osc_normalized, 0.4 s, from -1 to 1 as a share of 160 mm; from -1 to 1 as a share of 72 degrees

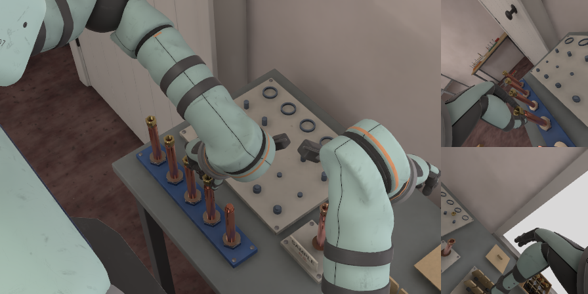R 449 -131 269, 0 0 -100, 100 0 0, 81, tips 13 -10 103, 18 89 104, 3 90 105. L 346 146 120, 0 0 -100, 8 -100 0, 8, tips 13 -24 105, 13 -51 106, 5 -38 53. Base. Camera 2 -404 998, 35 52 -78, 80 -61 -4

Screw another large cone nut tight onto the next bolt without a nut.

[0.000, 0.000, 0.000, 0.000, 0.000, 0.000, -1.00, 0.000, 0.000, 0.000, 0.000, 0.000, 0.000, 0.000, 0.000, 0.000, -0.004, 0.001, 0.001, 0.002, -0.002, 0.475, 0.56, -0.001, 0.042, 0.001, 0.000, -0.046, 0.001, 0.000, 0.003, 0.023, 0.000, 0.000, 0.000]
